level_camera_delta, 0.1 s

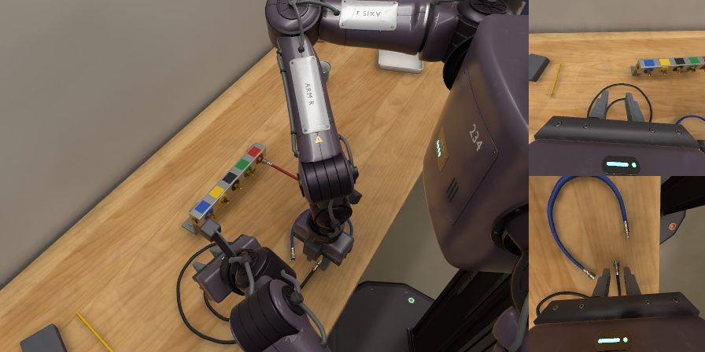R 111 808 420, 0 100 0, 78 0 -63, 24. L -105 691 359, -50 71 50, 70 0 71, 30. Base. Camera 846, 0 78 63, 100 0 0

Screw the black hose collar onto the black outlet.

R502522503500500500500 L500500500500500500500 B500500500
